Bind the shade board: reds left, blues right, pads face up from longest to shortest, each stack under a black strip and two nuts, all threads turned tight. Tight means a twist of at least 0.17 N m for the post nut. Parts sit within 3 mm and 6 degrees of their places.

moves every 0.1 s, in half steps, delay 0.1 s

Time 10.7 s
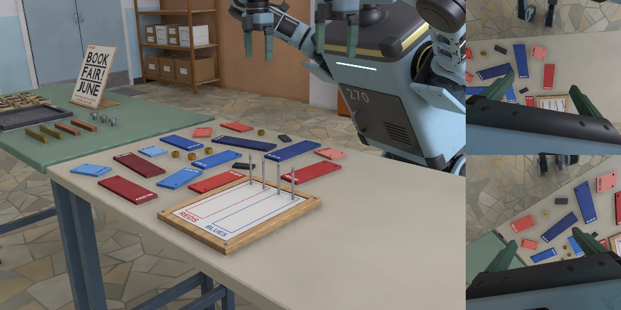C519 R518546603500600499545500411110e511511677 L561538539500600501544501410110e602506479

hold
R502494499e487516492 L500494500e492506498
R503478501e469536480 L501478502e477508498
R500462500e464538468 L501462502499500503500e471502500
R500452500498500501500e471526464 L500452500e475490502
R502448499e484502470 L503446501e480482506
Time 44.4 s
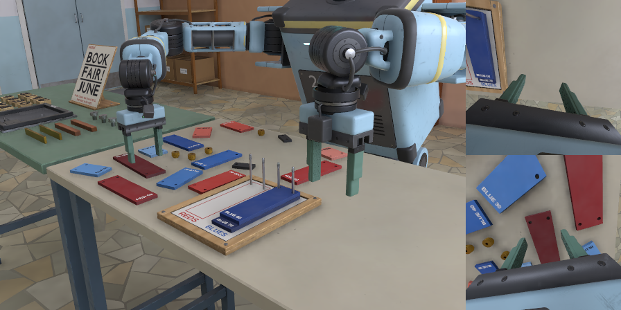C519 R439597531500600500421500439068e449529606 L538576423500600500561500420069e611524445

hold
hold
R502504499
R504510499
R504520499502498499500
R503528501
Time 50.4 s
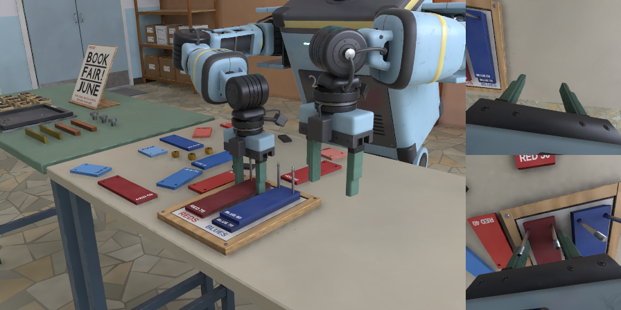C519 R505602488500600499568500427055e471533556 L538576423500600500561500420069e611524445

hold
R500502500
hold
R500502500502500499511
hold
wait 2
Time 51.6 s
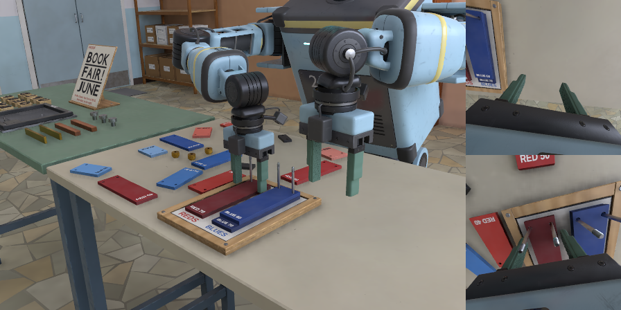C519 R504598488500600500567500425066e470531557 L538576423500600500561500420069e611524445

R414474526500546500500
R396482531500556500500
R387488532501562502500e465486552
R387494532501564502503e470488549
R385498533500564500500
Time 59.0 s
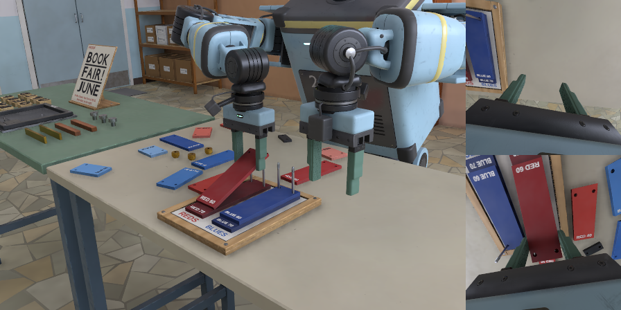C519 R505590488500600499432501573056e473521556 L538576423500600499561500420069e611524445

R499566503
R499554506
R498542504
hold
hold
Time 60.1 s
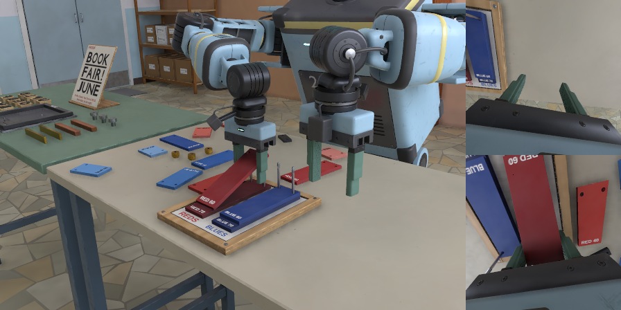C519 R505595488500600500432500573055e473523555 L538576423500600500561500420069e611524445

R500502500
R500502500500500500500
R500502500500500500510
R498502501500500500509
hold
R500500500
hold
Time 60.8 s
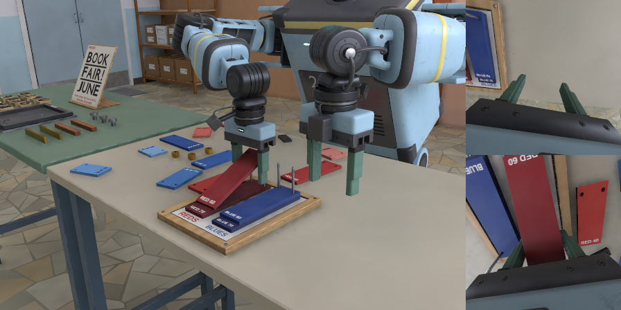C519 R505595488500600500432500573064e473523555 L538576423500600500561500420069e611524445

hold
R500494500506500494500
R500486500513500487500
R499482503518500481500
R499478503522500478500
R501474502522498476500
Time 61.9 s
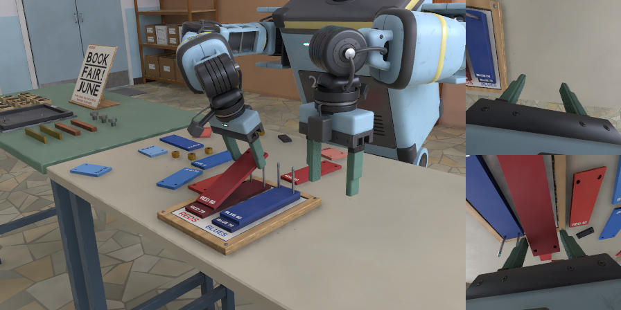C519 R505586488529592527431500572064e478528549 L538576423500600500561500420069e611524445

hold
hold
hold
R500502500501500502476
hold
R500500500500500500500
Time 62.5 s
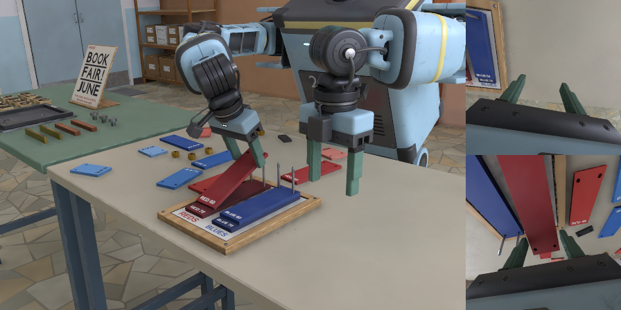C519 R505585488529592528431500572056e479528549 L538576423500600500561500420069e611524445

hold
hold
hold
R499490498498500504500
R494480494493500507500
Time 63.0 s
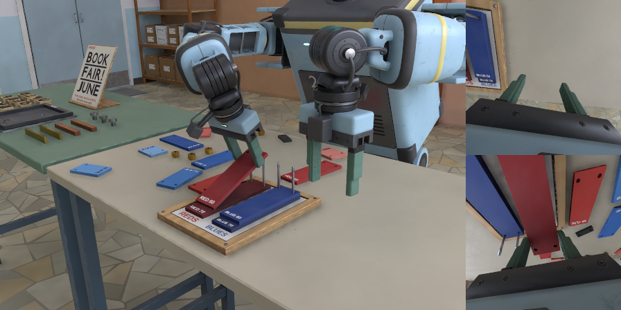C519 R505585488528592527431500572055e478528549 L538576423500600500561500420069e611524445

R488480489484500516500
R484490484478500522500
R483494482476500526500e489464517
R482496483476502526500e492464513
R484496484478502522500
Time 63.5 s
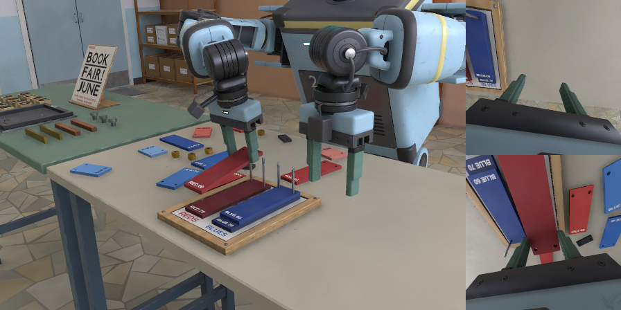C519 R501582484507599507431500573055e476519553 L538576423500600500561500420069e611524445

R487498487483500518500
R490496492491500511500
R495498496496500505500
hold
R500500500498500501500
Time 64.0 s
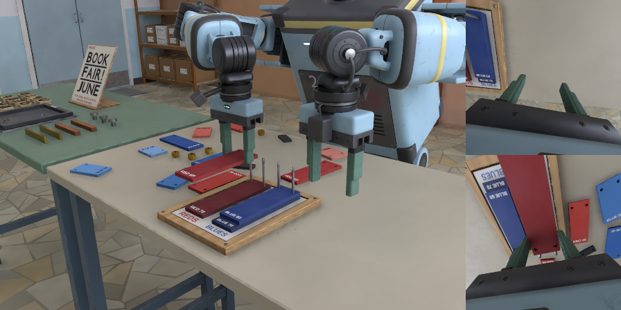C519 R499581482500600500431500573055e475516554 L538576423500600500561500420069e611524445

hold
hold
R509500506
R517502515
R523502520
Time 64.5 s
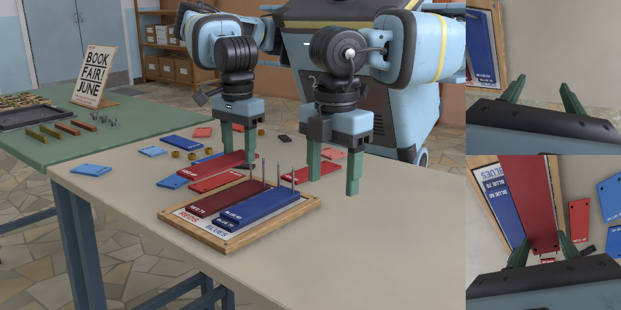C519 R501582484500600500432500573055e474516555 L538576423500600500561500420069e611524445

R524502522
R519502518
R514504514
R510504508
R505504504
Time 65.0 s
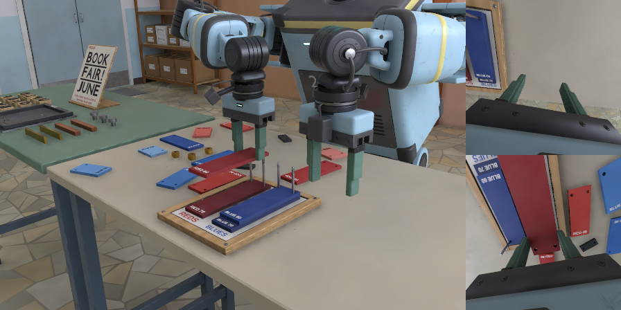C519 R506583488500600500432500573055e473515557 L538576423500600500561500420069e611524445

R503504501
R501504502
R500506500
R500506500
R500506500
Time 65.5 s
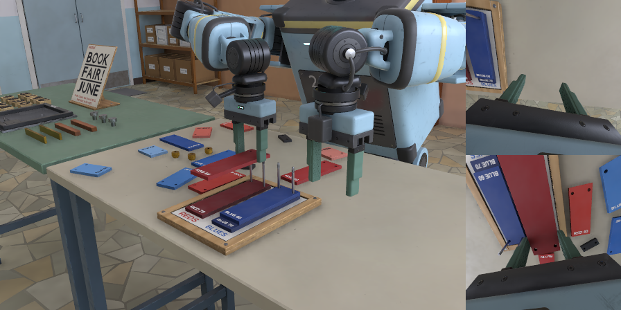C519 R506584489500600500432500573055e473516557 L538576423500600500561500420069e611524445

R500504500
R500502500
hold
hold
R500508500
R500516500
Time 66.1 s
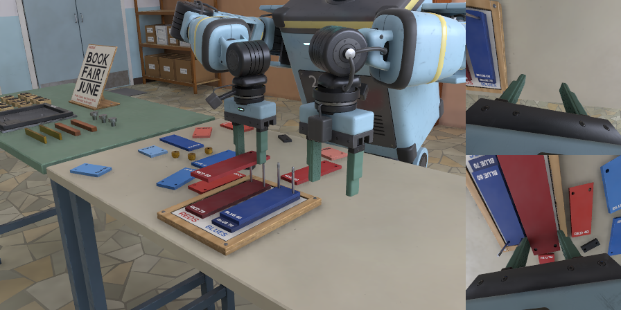C519 R506586489500600500432500573055e473516557 L538576423500600500561500420069e611524445

R500528500
R500538500
R500544500
R500544500
R500536500
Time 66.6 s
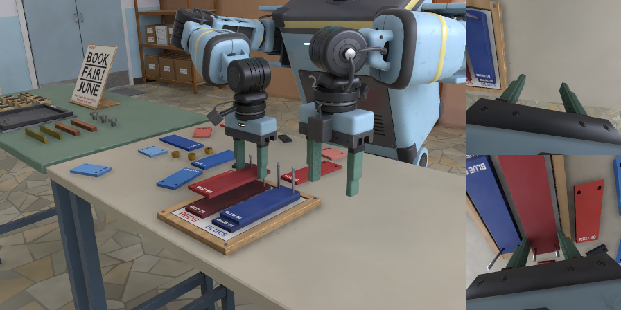C519 R506596489500600500432500573055e473522555 L538576423500600500561500420069e611524445

R500530500
R500520500
R500510500
R500504500
hold
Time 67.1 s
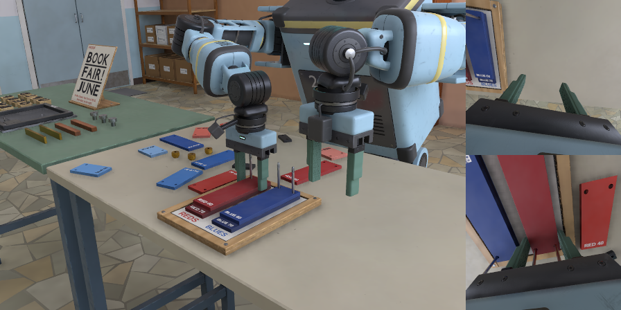C519 R506600488500600500432500573055e473525555 L538576423500600500561500420069e611524445

hold
R500502500500500500511
hold
hold
hold
R500490500
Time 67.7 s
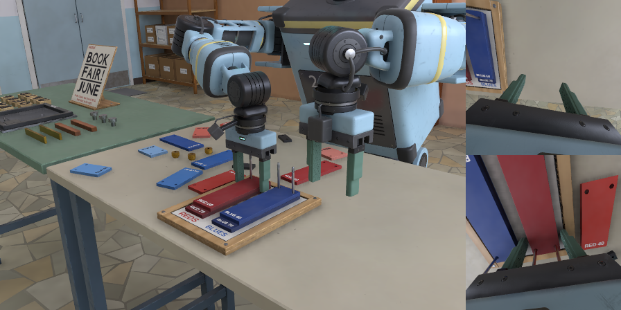C519 R506600488500600500432500573066e473525555 L538576423500600500561500420069e611524445

R500474500
R500448500 L501500509
R498420501 L504500524
R498412501e502448511 L508500548
R499426503500502500500 L511500574
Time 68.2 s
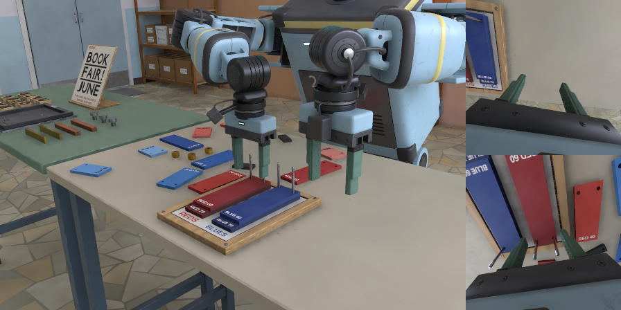C519 R506587489500600500432500573066e473516557 L538576427500600499561500420069e613524444

R491452518500508500500 L515500594
R476476543500518500500 L516500600e519490499
R460494570500530500503 L514500604
R450500591500540500500 L514500604502500499500
R445502602502546499500 L516502603
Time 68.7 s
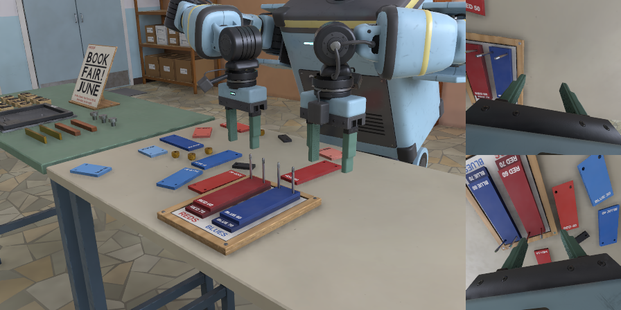C519 R499578500500600500445500584069e464510571 L542576453500600499561499420069e618523444

R446498603500546500500 L515502601
R445500604500546500500 L516504603502502499500
R445500604502546499500e468494610 L516506603e473492503
R445500604503544501500e476498612 L515510601e466488506
R444500603503544501500e482506618 L515514601
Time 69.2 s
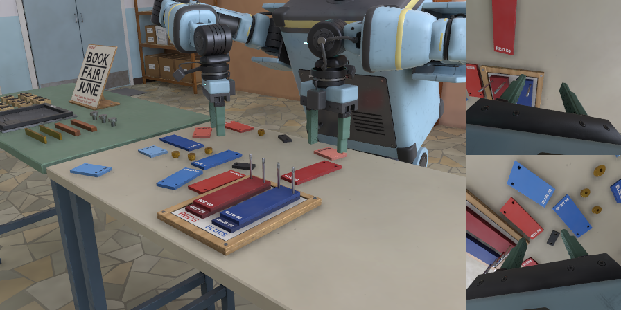C519 R484578529500600499487501599069e453508602 L545578481500600499560500420069e612521445

R444504603502546499500e491514619 L513520599
R445506604500546500500 L515526598
R445508604501544502500 L515534594
R445510604503544501500 L512544590
R445514602503546501500 L512556579
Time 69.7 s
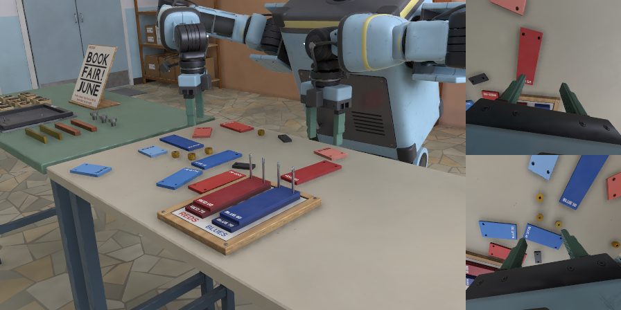C519 R469579558500600499529500596069e454517636 L549585508500600500560500420069e594524449

R446518603501546502500 L508568562
R448526602500544500500 L504564538
R449534599502542499500 L502548518
R454546589503538501500 L501528504
R461560574501532502500 L500514500
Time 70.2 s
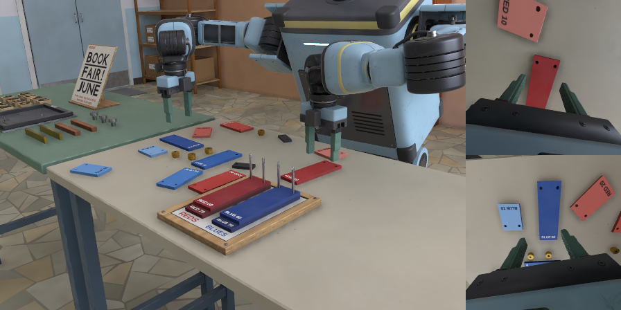C519 R453588587501600500569500573069e466533663 L550600520500600500560500420069e585533453

R474560551501522502500 L502506499
R486548526
R494530506501504502500
R500516500 L499500498
R500506500500500500500
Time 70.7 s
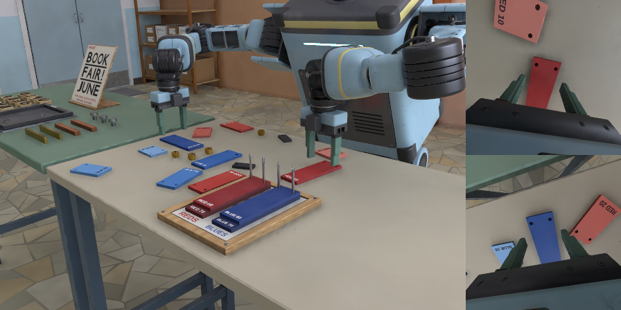C519 R450599594500600500576500565069e470536668 L551601520500600500560500420069e585534453

hold
hold
hold
L501508502
L502518503
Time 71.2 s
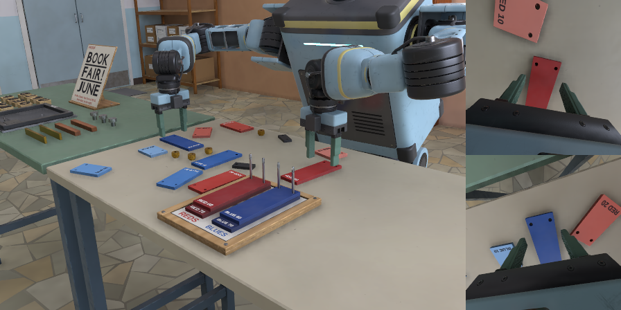C519 R450600594500600500576500565069e470536668 L551602520500600500560500420069e585535453

L501522502500498500500
L500520500
L500514500
L498508501
L498504501
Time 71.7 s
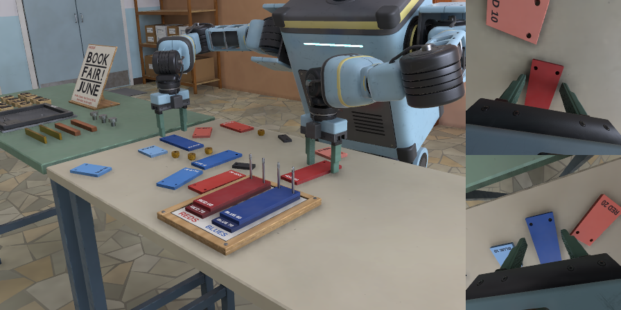C519 R450599594500600500576500565069e470536668 L551606521500600500560500420069e585538454

hold
hold
L500500500500500500471
hold
hold
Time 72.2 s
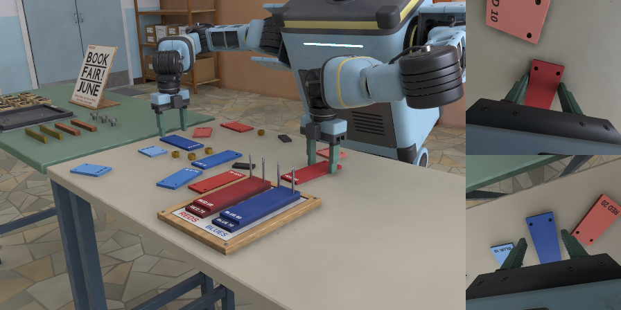C519 R450600594500600500576500565069e470536668 L551607521500600500560500420055e585538454

hold
L500496500e501490497
L502482499
L499464498
L491436494
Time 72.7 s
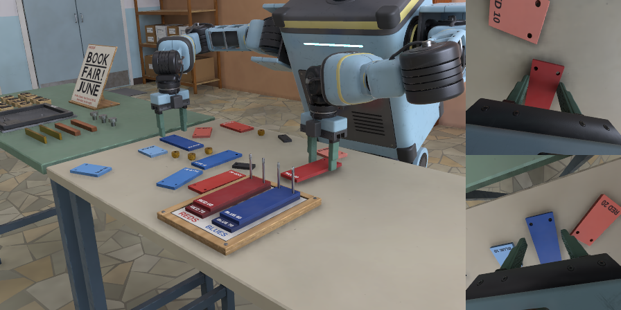C519 R450600594500600500576500565069e470536668 L551603520500600500560500420055e585535453

L480414484
L463414470499498498500
L445426457500496500500
L428446447500496500500e506466501
L421464440500496500500
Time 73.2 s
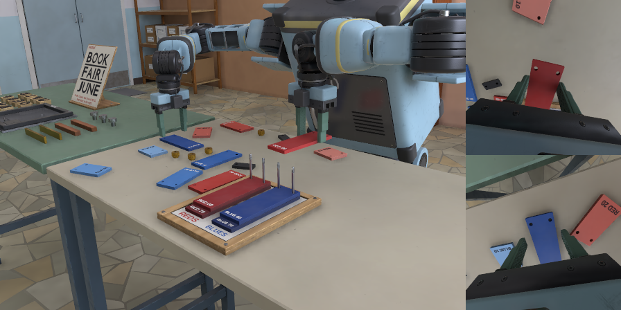C519 R450600594500600500576500565069e470536668 L539582511500600500562500422055e588522453

L416480436500494500500
L413492435498494501500
L413500435498494501500
L412502434e472502516
L413506435499496503500
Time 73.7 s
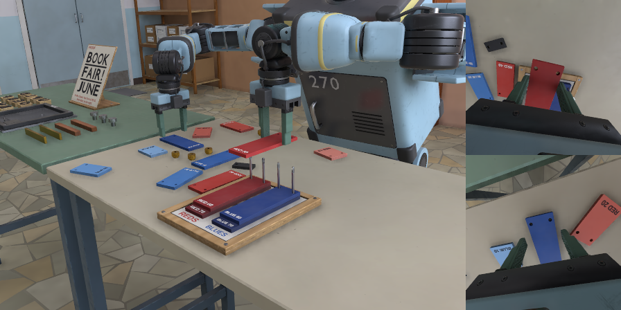C519 R449599594500600500576500565069e470536668 L513579491501600500566500425055e582523456

L417508437499494503500
L436516451
L457518468498498501500
L478516486
L493508497
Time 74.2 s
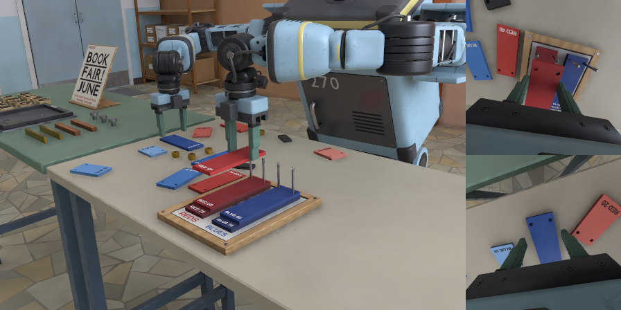C519 R449600594500600500576500565069e470536668 L501583481501600500568500427055e574526461

L500504500
hold
hold
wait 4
L507500510
L514502517
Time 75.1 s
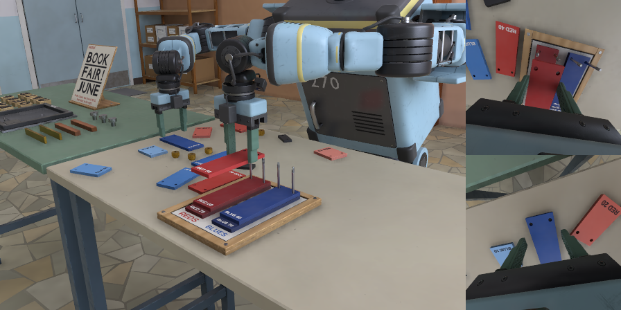C519 R449600594500600500576500565069e470536668 L501583482500600500568500427055e575526460

L516502516
L512502514
L507502510
L503502505
L503504501
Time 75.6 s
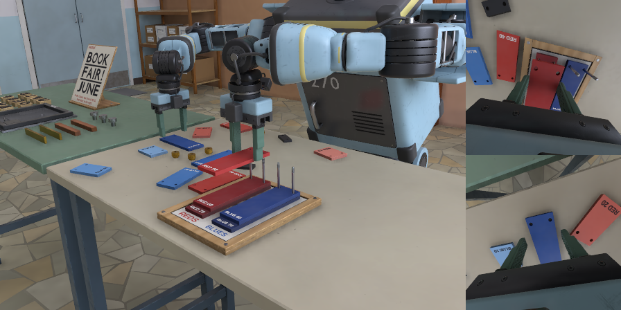C519 R449600594500600500576500565069e470536668 L504584485500600500568500427055e576527459

L502506499e500496500
R500508500 L500508500
R498518501 L500508500
R499522503500498500500 L500518500
R500520500 L500528500
